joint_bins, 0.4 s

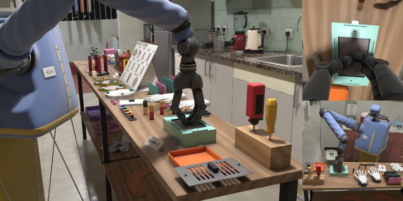R joints 121 26 -119 106 -68 22 133, 747 -97 919, -1 0 -100, 82 57 -1, 5, tips 0 -14 176, 15 14 178, -15 14 178. Torso joints 553. Base. Camera 950 -1260 1300, -27 93 -25, 96 27 -4

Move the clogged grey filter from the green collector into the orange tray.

134 129 132 126 121 136 125 0 128 128 128 128 128 128 128 128 128 128 128 128 128
